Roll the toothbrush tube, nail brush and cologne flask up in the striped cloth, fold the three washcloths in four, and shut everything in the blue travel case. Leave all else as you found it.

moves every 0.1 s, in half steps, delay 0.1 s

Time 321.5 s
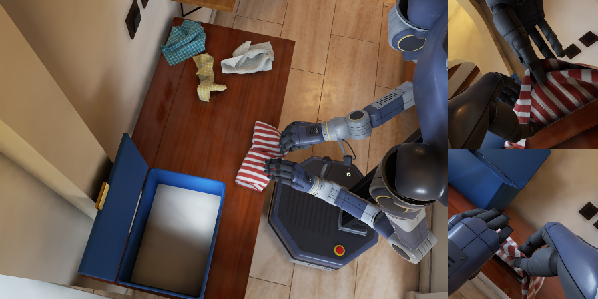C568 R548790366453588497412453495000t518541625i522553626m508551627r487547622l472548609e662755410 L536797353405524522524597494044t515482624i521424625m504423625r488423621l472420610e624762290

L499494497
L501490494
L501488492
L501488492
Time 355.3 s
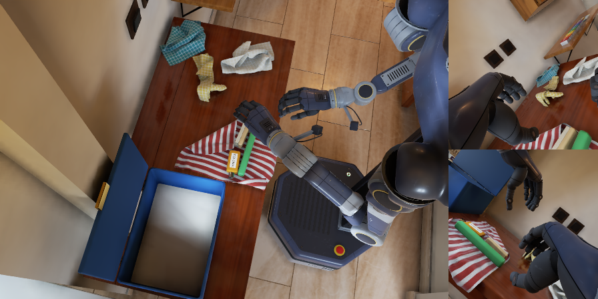C568 R551782392436577494424436494044t515518624i521576625m504576625r487577622l472579609e671742432 L519764377471588539553548430060t515491625i521416625m504415625r488415622l472413609e602771302

L484526442482464481500
L486520443485464484500
L486514448489466486500
L488510453492468490500
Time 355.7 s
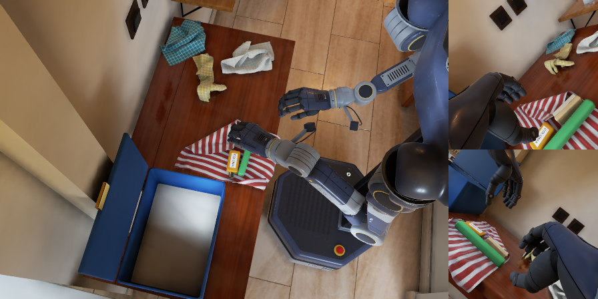C568 R551782392436577494424436494044t515518624i521576625m504576625r487577622l472579609e671742432 L516771364477595519577530444060t515491625i521416625m504415625r488415622l472413609e602771302

L492506459493472492500
L496504465494478495500
L496500474496482498500
L499500484498488499500
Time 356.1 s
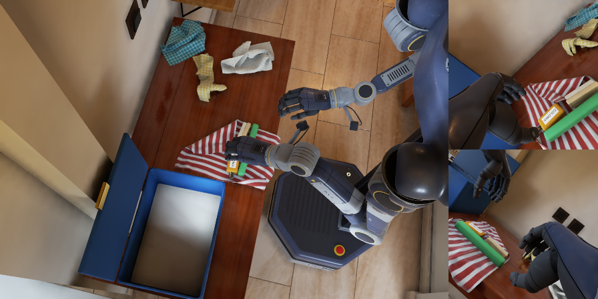C568 R551782392436577494424436494044t515518624i521576625m504576625r487577622l472579609e671742432 L514773354480598509589522460060t515491625i521416625m504415625r488415622l472413609e601771303

L500500491
hold
hold
hold
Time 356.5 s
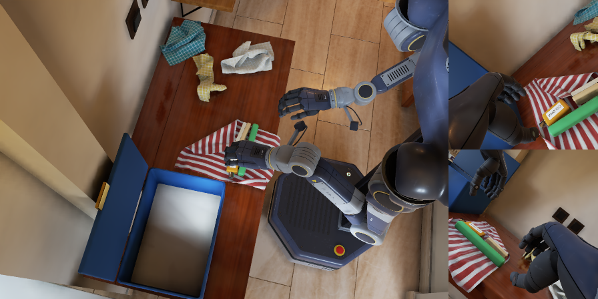C568 R551782392436577494424436494044t515518624i521576625m504576625r487577622l472579609e671742432 L514773351480598508591521465060t515491625i521416625m504415625r488415622l472413609e602771303

hold
hold
L501500503
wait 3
L494508508498512499500t500494500i500507500m500507500r500506500l500506500
